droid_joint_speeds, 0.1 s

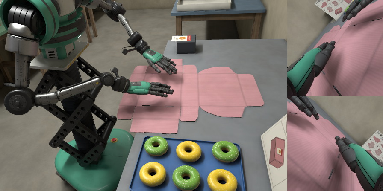R joints -12 30 -18 122 3 -41 21, 434 -149 818, 33 8 -94, 90 26 34, 28, tips 55 104 74, 27 143 97, 4 150 106, -18 145 98, -40 123 86. L joints 35 52 -69 118 9 -43 49, 435 75 820, 22 -9 -97, -83 51 -24, 30, tips 55 -104 75, 27 -144 97, 5 -154 102, -17 -142 101, -40 -122 85. Torso joints 294. Base. Camera 625 -989 1442, -21 80 -56, 98 19 -10

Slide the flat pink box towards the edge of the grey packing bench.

[-0.01, 0.00, 0.00, 0.01, -0.01, 0.00, 0.00, 0.71, 0.000, 0.000, 0.000, 0.000, 0.000, 0.000, 0.000, 0.000, 0.000, 0.000, 0.000, 0.000, 0.000, 0.000, 0.000, -0.47, 0.02, 0.19, 0.20, -0.91, -0.40, 0.83, 0.69, 0.000, 0.000, 0.000, 0.000, 0.000, 0.000, 0.000, 0.000, 0.000, 0.000, 0.000, 0.000, 0.000, 0.000, 0.000, 0.001, 0.000, 0.000, 0.00]
